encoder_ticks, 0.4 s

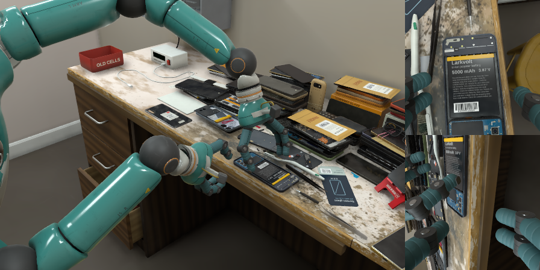R joints 67 -13 -22 81 18 -66 167, 539 264 48, 40 71 -58, -29 -50 -81, 48, tips 0 -33 146, 12 32 147, -12 32 147. L joints -56 145 57 72 -46 39 -130, 641 333 46, 34 -25 -91, -71 -70 -7, 84, tips 0 51 146, 12 -50 147, -12 -50 147. Torso joints 376. Camera 614 -433 560, -15 84 -52, 99 17 0
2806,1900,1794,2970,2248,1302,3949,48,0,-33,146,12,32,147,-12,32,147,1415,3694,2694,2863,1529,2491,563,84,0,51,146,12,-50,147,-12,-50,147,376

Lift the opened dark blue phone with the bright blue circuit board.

2714,1915,1780,2995,2295,1457,3878,33,0,-25,145,12,25,147,-12,24,147,1380,3696,2705,2865,1541,2452,537,85,0,52,146,12,-51,147,-12,-51,147,376
